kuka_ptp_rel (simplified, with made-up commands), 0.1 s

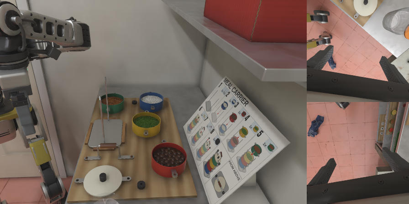R joints 117 41 -90 103 -67 102 -90, 398 -160 309, 1 0 -100, 43 91 0, 110. L joints 107 13 -82 63 100 -108 -47, 508 62 315, 1 0 -100, 99 -17 1, 110. Torso joints 388. Base. Camera 1003 8 599, -65 57 -50, 64 77 4

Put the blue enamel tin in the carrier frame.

R: PTP_REL {A1 0.20, A2 0.10, A3 0.11, A4 0.41, A5 0.14, A6 0.03, A7 0.35}
L: PTP_REL {A1 0.11, A2 0.36, A3 0.13, A4 0.79, A5 0.12, A6 -0.02, A7 0.47}
SET_base({forward 21.3, left 0.0, turn_left -0.02})
